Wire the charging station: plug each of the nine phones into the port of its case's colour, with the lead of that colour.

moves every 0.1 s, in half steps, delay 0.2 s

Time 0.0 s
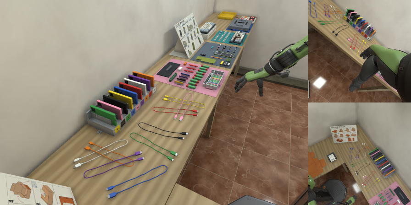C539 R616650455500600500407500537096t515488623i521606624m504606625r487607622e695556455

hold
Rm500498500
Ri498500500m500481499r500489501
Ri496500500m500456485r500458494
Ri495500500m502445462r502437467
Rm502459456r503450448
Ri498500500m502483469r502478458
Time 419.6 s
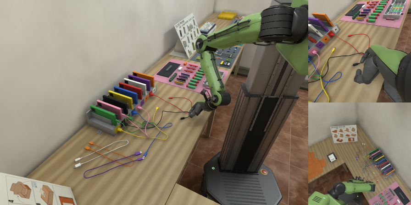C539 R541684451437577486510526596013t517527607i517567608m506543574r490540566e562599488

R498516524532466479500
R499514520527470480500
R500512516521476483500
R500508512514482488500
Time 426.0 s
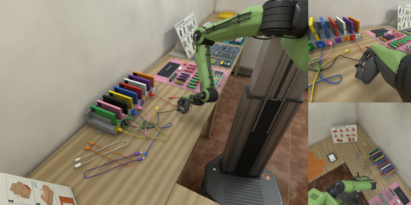C539 R529683460454588492483500598000t518536606i520554608m507545563r490543556e559589487

R500500500 B539497423
B538497424
B536498429
B532498436
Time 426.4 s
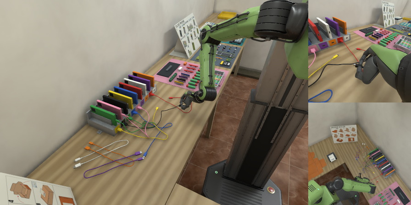C539 R534683469453588502505500600000t518536606i520554608m507545563r490543556e569589489

B528498445
B522499457
R500500500 B515499472
B507500486
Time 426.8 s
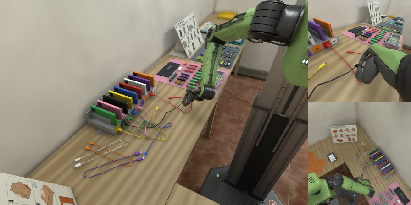C539 R538683476455589510523500597000t518536606i520554608m507545563r490543556e576589490

R499500498
hold
hold
hold
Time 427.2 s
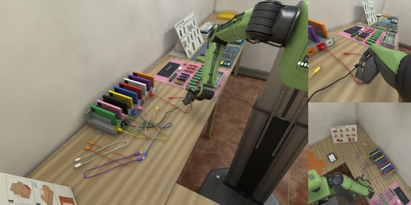C539 R539683477455588512526500597000t518536606i520554608m507545563r490543556e577589489

hold
R498494490497506508500
R494490481490514517500t502508496i501492495r500501500
R491484469485524526500
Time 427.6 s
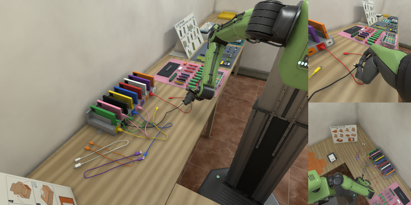C539 R539682476454588512527501596000t518536606i520554608m507545563r490543556e577589489

R490478461481528532500t501508496i500493495
R489474455478532534500
R488472453478536536500t501507496
R489470455477538536500
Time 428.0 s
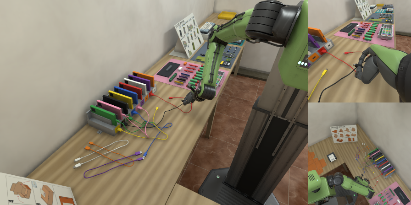C539 R537678470441580511541518589000t519536606i520554607m507545563r490543556e576590489

R492470458476538535500i501494496
R492472462476536535500
R489476465475538533500
R489478470475538533500t500507497
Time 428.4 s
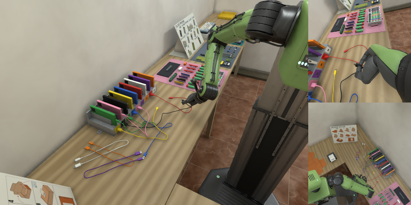C539 R534671460425563518556547568000t520535606i519554607m507545563r490543556e575591488

R490478472475538533500
R492480471474540531500
R494480472474540531500t500509496i502492496
R496480471473540529500
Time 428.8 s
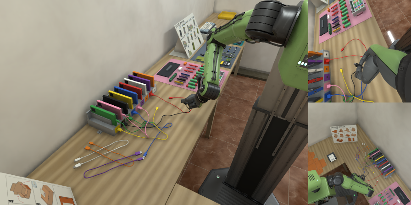C539 R532667455419551528558568545000t520536606i519554607m507545563r490543556e573593487

R495480474473540529500
R497482473473540527500
R498484475473542527500
R497484477474542526500
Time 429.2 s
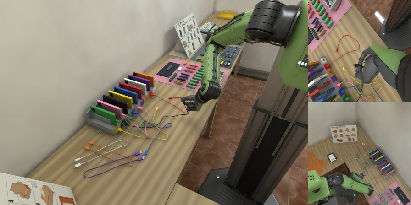C539 R531662450419540544550585515000t519536606i522554608m507545563r490543556e571594486

R493486484475542528500
R493488490477544527500
R492490492477544527500
R492492492479544527500
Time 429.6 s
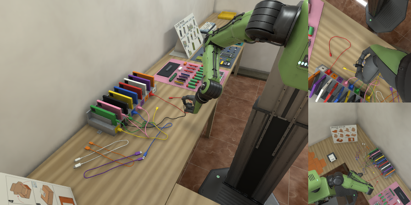C539 R530659447428535560532593485000t519536606i522554608m507545563r490543556e568595484

R492492491477544527500
R493492488477544527500
R493492488477544527500
R493492488474544526500
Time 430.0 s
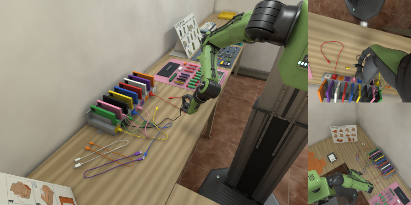C539 R529657446443533575506593464000t519536606i522554608m507545563r490543556e564595483

R491494489474542526500
R490496491477544527500
R492498497479546527500
R493498499479546527500
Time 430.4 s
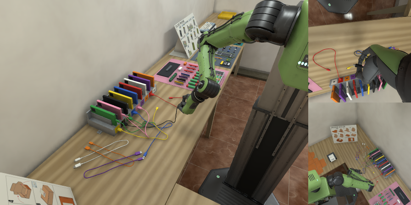C539 R528656444461538584476583451000t519536606i522554608m507545563r490543556e561595482

R491498500479544527500
R488498498480544528500
R488500497480544528500
R487500495478544529500
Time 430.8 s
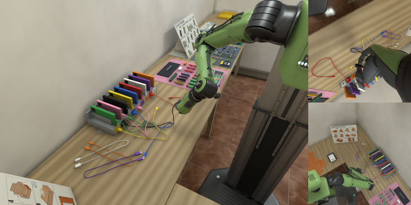C539 R527656443481546587445568452000t519536606i522554608m507545563r490543556e558594481

R485498496478542529500
R483498496478542529500
R481500497478544529500
R480504498479544531500
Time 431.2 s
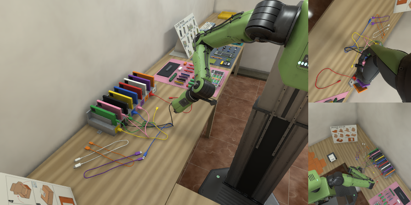C539 R525657442497557582420548465000t519536606i522554608m507545563r490543556e555593481

R478506499480544530500
R474508500481542530500
R474508500479542531500
R472506501479542533500
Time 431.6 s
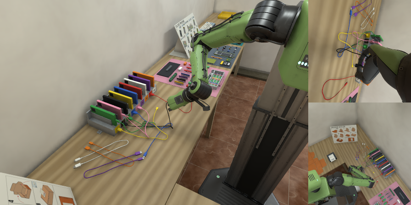C539 R521658442509569572404525487000t519536606i522554608m507545563r490543556e553594479

R472506501479542533500
R470506502479542533500
R470506502481540532500
R466508502481540532500
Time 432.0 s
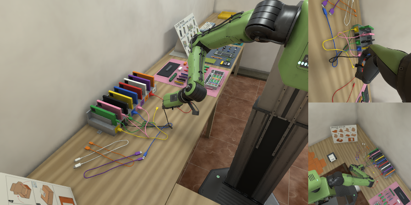C539 R515660441511581557401502515000t519536606i522554608m507545563r490543556e552595478

R463510501479542533500
R461512502479542533500
R461512502481542532500t500510495i499491495
R462512503481542532500t500512494i499489494
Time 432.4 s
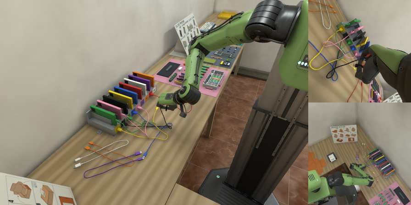C539 R507663441505591540414483548000t519536606i522554608m507545563r490543556e551598475

R462512503482542534500t501513493i500487492
R461510506482542534500t502515491i501485490
R459510505482542534500t502517489i502484488
R457514506484542533500t503519488i504482486
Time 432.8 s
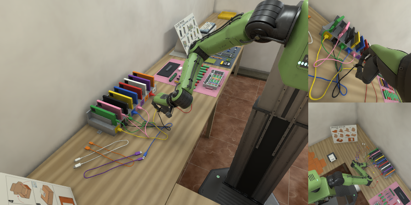C539 R499666441495596529435475571000t517536606i520554608m507545563r490543556e550602471

R455516507485544531500
R455516507487544530500
R455514507489546529500
R455514511490548528500
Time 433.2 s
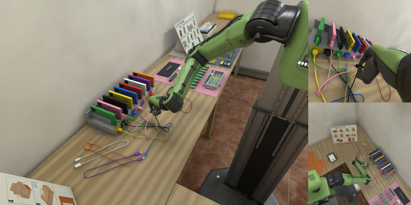C539 R488669442479595522471473592000t517536606i519554609m507545563r490543556e548607465

R454512514494550527500
R456512515498552520500
R459510516500552515500
R468510512500548511500
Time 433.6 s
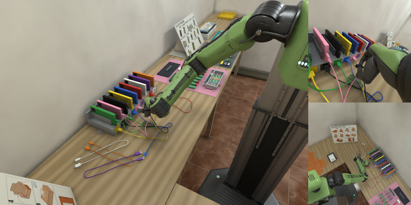C539 R480672445471592525505475597000t516536606i519554609m507545563r490543556e543612453

R479508507501542508500
R487504501501534506500
R493502499502526504500t503516491i503484490
R497500499501514502500t502511494i502488493m500501499r500500499
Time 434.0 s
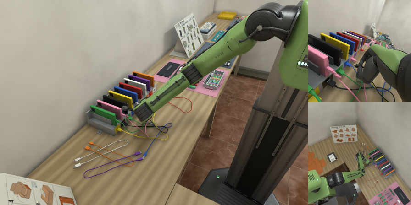C539 R474674447474590535538477589000t516536606i519554609m507545563r490543556e536614441

R500500500t502510495i502490494
hold
hold
hold
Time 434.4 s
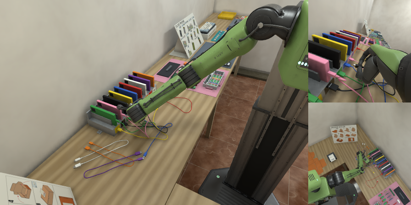C539 R473674447476590537546477586000t517536607i519554609m507546562r490543555e535614438

hold
R485502506498506501500
R473504512496510502500
R463504516496512502500
